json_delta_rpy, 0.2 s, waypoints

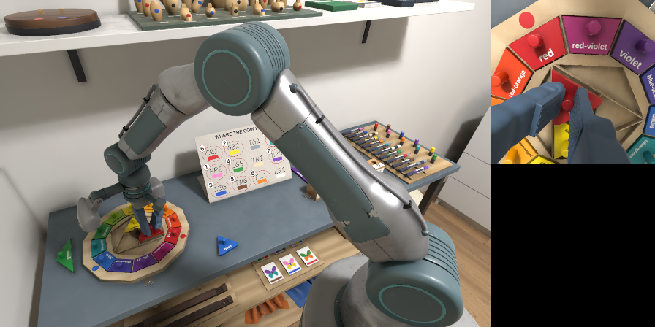R 604 163 863, 0 3 -100, 11 99 3, 11. Base. Camera 68 364 1467, 53 -61 -59, -75 -66 1

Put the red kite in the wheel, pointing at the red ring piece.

{"arm": {"position": {"x": 0.2, "y": 1.3, "z": -3.4}, "rotation": {"roll": 0.3, "pitch": 0.0, "yaw": 0.0}, "grip": 0.10}, "base": {"forward": 0.0, "left": 0.1, "turn_left": 0.0}}
